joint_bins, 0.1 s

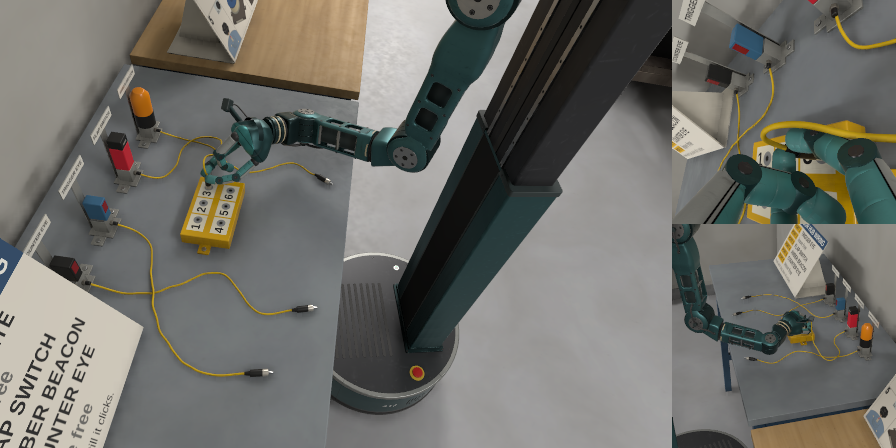R joints 34 -2 80 112 -68 71, 517 -38 75, 79 44 -42, -37 -20 -91, 17, tips 0 29 105, 9 5 153, -9 5 153. Torso joints 751. Base. Camera 409 663 856, -16 -58 -80, -99 10 12

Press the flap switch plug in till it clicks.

128 128 130 127 128 130 4 128 128 128 128 128 128 128 128 128 128 128 128 128
